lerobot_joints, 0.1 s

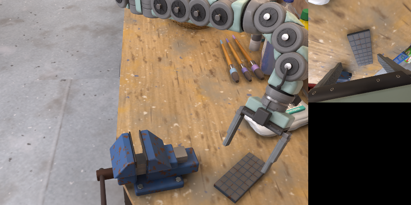R joints -4 33 -8 0 -26 -33 92, 818 23 71, 10 -46 -88, 97 23 0, 110. Torso joints 233. Base. Camera 1159 -448 711, -66 37 -66, 49 87 0
{"j1.pos": -3.7, "j2.pos": 32.7, "j3.pos": -7.8, "j4.pos": -0.1, "j5.pos": -26.0, "j6.pos": -33.2, "j7.pos": 92.1, "grip.pos": 100, "t1.pos": 233.0, "forward.pos": 0.0, "left.pos": 0.0, "turn_left.pos": 0.0}

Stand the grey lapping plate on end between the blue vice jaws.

{"j1.pos": -3.8, "j2.pos": 33.0, "j3.pos": -7.8, "j4.pos": -0.2, "j5.pos": -25.8, "j6.pos": -33.4, "j7.pos": 91.8, "grip.pos": 100, "t1.pos": 213.0, "forward.pos": -0.1, "left.pos": 0.0, "turn_left.pos": 0.0}
